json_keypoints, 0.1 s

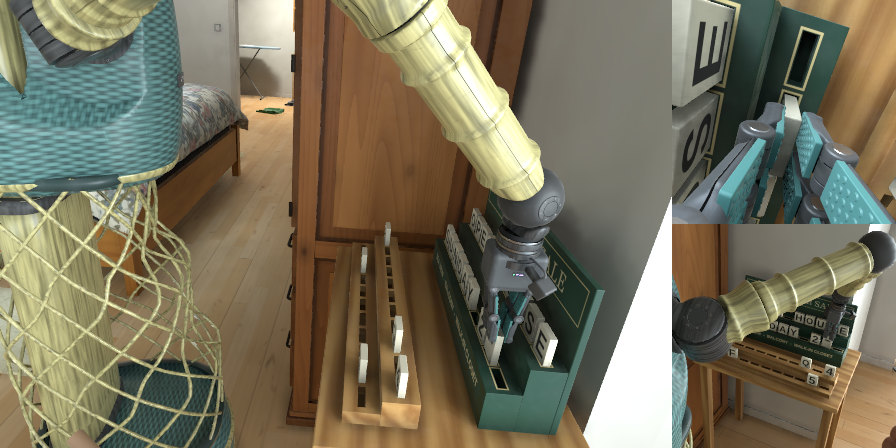R 770 -516 145, 4 8 -100, -98 19 -3, 12. Base. Camera 406 -1099 581, 13 91 -40, 99 -12 6
{"arm": {"points": [764.7, -526.2, 264.5, 785.5, -519.2, 145.5, 754.6, -513.3, 144.6]}, "base": [0.0, 0.0, 0.000]}

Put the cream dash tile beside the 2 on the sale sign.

{"arm": {"points": [765.4, -521.8, 261.0, 783.8, -517.6, 141.6, 756.4, -512.4, 140.9]}, "base": [-0.1, 0.0, 0.000]}
